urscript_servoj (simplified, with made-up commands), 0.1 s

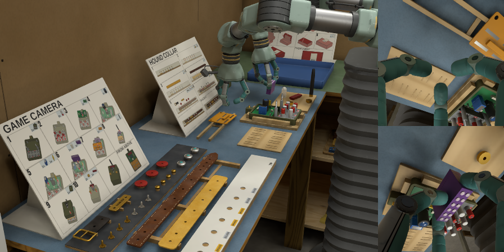R joints 95 21 -110 84 -101 94 31, 500 -105 109, -21 0 -98, -98 2 21, 35, tips 0 1 142, 34 15 146, -35 15 146. L joints 103 28 -123 86 -97 76 -1, 560 184 112, 0 0 -100, 86 -51 0, 27, tips 0 22 133, 18 -10 132, -18 -11 133. Torso joints 428. Base. Camera 70 1642 663, 37 -85 -38, -92 -40 0
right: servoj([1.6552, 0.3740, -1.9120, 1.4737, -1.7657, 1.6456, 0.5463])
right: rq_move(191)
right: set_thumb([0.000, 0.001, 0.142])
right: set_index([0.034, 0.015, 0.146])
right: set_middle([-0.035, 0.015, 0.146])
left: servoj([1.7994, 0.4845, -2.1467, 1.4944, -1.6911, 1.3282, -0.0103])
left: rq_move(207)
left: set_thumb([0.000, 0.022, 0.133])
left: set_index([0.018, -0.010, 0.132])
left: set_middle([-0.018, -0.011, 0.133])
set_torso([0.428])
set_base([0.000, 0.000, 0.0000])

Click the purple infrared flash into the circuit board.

right: servoj([1.6758, 0.2105, -1.8918, 1.2978, -1.7100, 1.7281, 0.4945])
right: rq_move(218)
right: set_thumb([0.000, 0.011, 0.135])
right: set_index([0.004, 0.007, 0.135])
right: set_middle([-0.005, 0.006, 0.135])
left: servoj([1.7999, 0.4848, -2.1466, 1.4965, -1.6916, 1.3279, -0.0084])
left: rq_move(206)
left: set_middle([-0.019, -0.011, 0.133])
